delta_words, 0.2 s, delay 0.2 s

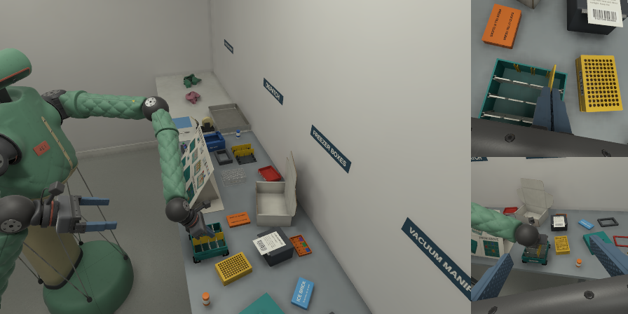R -356 586 545, 80 43 41, 51 -13 -85, 110. L -100 932 751, 54 83 15, 27 0 -96, 1. Base. Camera 1042, 0 59 81, 100 0 0

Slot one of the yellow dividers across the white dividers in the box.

R near 1 L right 1 down 7 away 1 tipaway 0 close 1 B500500500
